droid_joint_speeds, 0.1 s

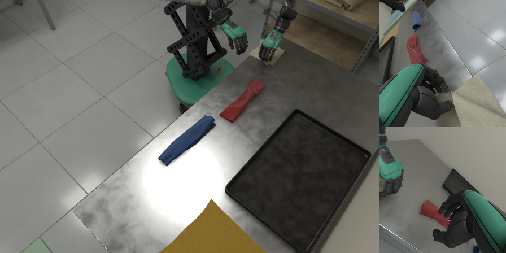R joints 52 88 -61 126 46 -44 50, 474 -303 165, 17 1 -98, 98 11 17, 33, tips 15 23 124, 21 71 125, 4 71 125, -13 72 122, -27 74 110. L joints 66 1 -72 49 86 -59 -53, 527 -116 33, -1 1 -100, -3 100 1, 23, tips 15 -28 124, 21 -66 125, 4 -66 125, -13 -67 121, -28 -69 109. Torso joints 291. Base. Camera 1024 -1214 1042, -39 42 -82, 73 68 0

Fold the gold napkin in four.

[0.00, 0.00, 0.00, 0.00, 0.00, 0.01, 0.00, 0.65, 0.000, 0.000, 0.000, 0.000, 0.000, 0.000, 0.000, 0.000, 0.000, 0.000, 0.000, 0.000, 0.000, 0.000, 0.000, -0.15, 0.24, 0.04, 0.45, -0.01, 0.10, 0.08, 0.68, 0.000, 0.019, 0.000, 0.000, -0.020, -0.001, 0.000, -0.019, 0.000, 0.000, -0.020, 0.000, 0.000, -0.020, 0.000, 0.000, 0.000, 0.000, 0.00]
